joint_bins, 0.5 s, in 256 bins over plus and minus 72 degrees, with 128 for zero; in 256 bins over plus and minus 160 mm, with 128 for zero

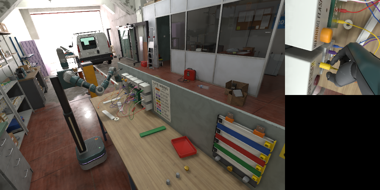R joints 49 27 -31 94 47 -94 150, 656 -92 1163, 53 70 -47, -2 -54 -84, 8, tips 13 31 124, 15 64 125, 7 45 63, -10 43 56, -22 42 51. Torso joints 867. Base. Camera 79 -1814 1763, 40 80 -44, 86 -49 -11

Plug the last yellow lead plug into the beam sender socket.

126 127 127 129 127 130 127 28 129 127 128 128 128 128 128 127 133 128 125 134 129 126 133 128 128 128 128
